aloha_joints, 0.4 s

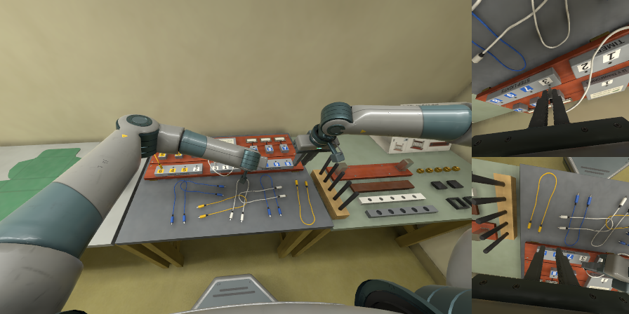R joints 99 60 -106 127 -106 75 -110, 544 -304 198, 26 0 -97, 0 100 0, 26. L joints 83 3 -111 96 -147 66 -86, 665 -140 94, 64 -22 -73, 35 94 2, 11. Torso joints 761. Base. Camera 136 -9 686, 68 -5 -73, -8 -100 0
[1.443, 0.060, -1.942, 1.678, -2.565, 1.155, -1.506, 0.08, 1.735, 1.042, -1.858, 2.216, -1.844, 1.308, -1.925, 0.21, 0.761, 0.000, 0.000, 0.000]

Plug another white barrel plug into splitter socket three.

[1.447, 0.059, -1.935, 1.655, -2.513, 1.131, -1.537, 0.00, 1.735, 1.042, -1.858, 2.216, -1.844, 1.307, -1.925, 0.21, 0.761, 0.000, 0.000, 0.000]
